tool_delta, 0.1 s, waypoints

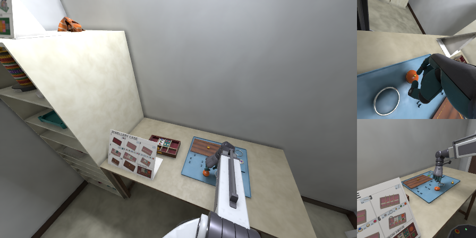R 243 859 464, 13 99 4, -96 14 -22, 5, tips 18 31 104, 18 65 105, 6 36 87, -8 32 78, -18 32 70. Base. Camera 934, 0 63 78, 100 0 0

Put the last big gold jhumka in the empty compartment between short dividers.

R567424511500500498499t500500500i500500500m500500500r500499499l500500500 B500500500
